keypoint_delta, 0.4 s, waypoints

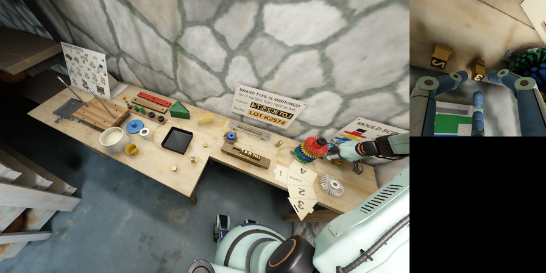R 658 654 311, -1 94 33, -84 -19 52, 37, tips 0 -27 146, 23 13 146, -22 13 146. Base. Camera 717, 0 84 54, 100 0 0

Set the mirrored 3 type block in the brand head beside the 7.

R502519503494498506499500497i500500500m500500500 B500500500
